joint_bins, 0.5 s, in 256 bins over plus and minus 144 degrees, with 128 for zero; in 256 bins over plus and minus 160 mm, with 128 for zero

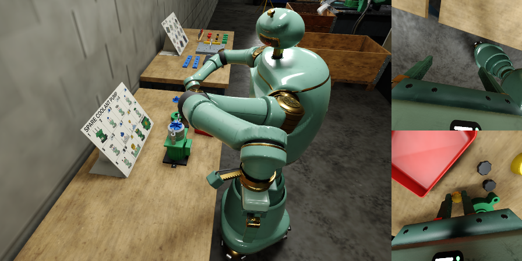R joints 73 52 -89 109 -139 93 78, 428 -244 45, 0 -1 -100, 72 70 0, 24. L joints 111 14 68 109 25 129 5, 205 580 360, 0 0 -100, 0 -100 0, 110. Torso joints 318. Base. Camera 299 899 853, 7 -78 -63, -99 -10 2

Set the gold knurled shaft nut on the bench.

125 127 128 125 127 125 129 0 128 128 128 128 128 128 128 255 128 128 128 128
